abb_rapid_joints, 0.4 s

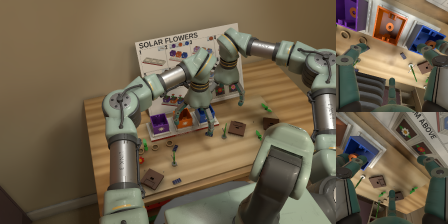R joints 106 33 -107 77 -108 103 -91, 585 -235 96, 0 -1 -100, 18 -98 1, 122, tips 0 -69 147, 60 34 147, -60 35 147. L joints 98 -4 -90 70 -119 115 -5, 501 -94 99, -4 3 -100, 76 -65 -5, 122, tips 0 68 147, 60 -34 147, -60 -34 147. Torso joints 328. Base. Camera -115 177 847, 66 -18 -73, -29 -96 -3
T_ROB_R: MoveAbsJ [105.8,33.5,-106.9,77.4,-108.0,103.0,-90.9], vmax, fine, tool0;
T_ROB_R: g_MoveTo 122.2;
T_ROB_R: Set_thumb [0.0,-68.6,146.9];
T_ROB_R: Set_index [60.0,34.5,146.8];
T_ROB_R: Set_middle [-60.1,34.9,146.8];
T_ROB_L: MoveAbsJ [98.2,-4.2,-90.2,69.7,-119.3,115.5,-4.6], vmax, fine, tool0;
T_ROB_L: g_MoveTo 121.9;
T_ROB_L: Set_thumb [0.0,68.5,147.1];
T_ROB_L: Set_index [60.0,-34.4,147.2];
T_ROB_L: Set_middle [-60.0,-34.4,147.2];
Set_torso [328.4];
Set_base [0.0,0.0,0.0];

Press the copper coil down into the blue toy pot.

T_ROB_R: MoveAbsJ [105.7,33.4,-106.8,77.6,-107.8,102.9,-91.0], vmax, fine, tool0;
T_ROB_R: g_MoveTo 128.0;
T_ROB_R: Set_thumb [0.0,-77.5,145.5];
T_ROB_R: Set_index [60.3,34.6,146.7];
T_ROB_R: Set_middle [-59.7,35.0,146.2];
T_ROB_L: MoveAbsJ [98.2,-4.3,-90.1,69.7,-119.3,115.3,-4.8], vmax, fine, tool0;
T_ROB_L: g_MoveTo 128.5;
T_ROB_L: Set_thumb [0.0,78.0,144.5];
T_ROB_L: Set_index [60.4,-34.5,147.1];
T_ROB_L: Set_middle [-60.3,-34.5,147.1];
Set_base [0.1,-0.1,0.0];
